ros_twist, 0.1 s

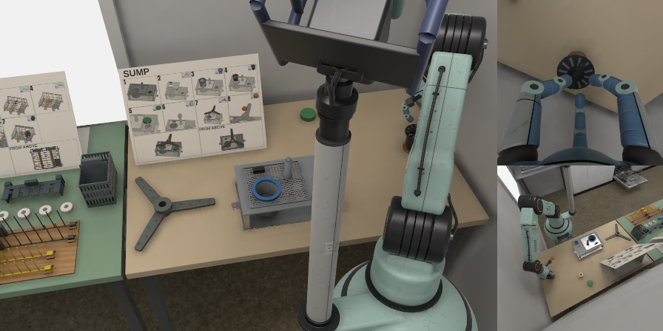R 448 -261 114, 0 1 -100, 100 -1 0, 30, tips 0 -23 147, 21 11 146, -20 12 147. Base. Camera -504 406 1066, 67 -10 -74, -17 -99 -2

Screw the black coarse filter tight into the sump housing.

twist: {linear: {x: -0.008, y: -0.003, z: -0.053}, angular: {x: 0.00, y: 0.00, z: 0.00}}
gripper: {position: 0.031}
thumb: {thumb_x: 0.000, thumb_y: 0.000, thumb_z: 0.000}
index: {index_x: 0.000, index_y: 0.000, index_z: 0.000}
middle: {middle_x: 0.000, middle_y: 0.000, middle_z: 0.000}
cmd_vel: {linear: {x: 0.000, y: 0.000}, angular: {z: 0.00}}
